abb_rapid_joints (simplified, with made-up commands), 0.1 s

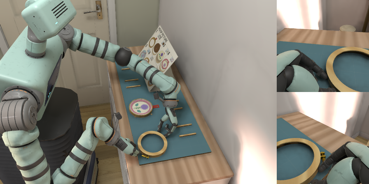R joints 25 27 -29 135 28 -116 146, 490 -146 25, 44 45 -77, 61 -78 -11, 10, tips 13 24 105, 12 55 105, 5 37 63. L joints 80 26 -54 60 116 -67 23, 599 -58 24, -52 -38 -77, -71 69 14, 11, tips 12 -24 104, 12 -58 106, 5 -37 62. Torso joints 101. Base. Camera 508 -733 884, -2 73 -68, 100 4 1
T_ROB_R: MoveAbsJ [24.8,26.8,-28.7,134.8,27.5,-115.6,146.1], v10, fine, tool0;
T_ROB_R: g_MoveTo 9.6;
T_ROB_R: Set_thumb [12.8,23.8,104.5];
T_ROB_R: Set_index [12.5,55.2,105.0];
T_ROB_R: Set_middle [5.1,36.6,62.9];
T_ROB_L: MoveAbsJ [79.9,26.0,-54.2,60.4,115.9,-66.5,23.2], v10, fine, tool0;
T_ROB_L: g_MoveTo 11.0;
T_ROB_L: Set_thumb [12.5,-23.6,104.4];
T_ROB_L: Set_index [12.0,-57.8,105.7];
T_ROB_L: Set_middle [5.1,-36.6,62.4];
Set_torso [101.1];
Set_base [0.0,0.0,0.0];

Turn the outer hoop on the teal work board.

T_ROB_R: MoveAbsJ [25.1,26.9,-28.9,134.5,27.5,-115.0,146.0], v20, fine, tool0;
T_ROB_R: Set_thumb [13.0,23.9,104.5];
T_ROB_R: Set_index [12.5,55.2,105.9];
T_ROB_R: Set_middle [5.1,36.4,63.3];
T_ROB_L: MoveAbsJ [79.8,25.8,-54.3,60.5,116.1,-66.6,23.1], v20, fine, tool0;
T_ROB_L: g_MoveTo 8.9;
T_ROB_L: Set_thumb [12.4,-23.4,105.0];
T_ROB_L: Set_index [13.1,-52.7,104.7];
T_ROB_L: Set_middle [5.1,-36.5,62.1];
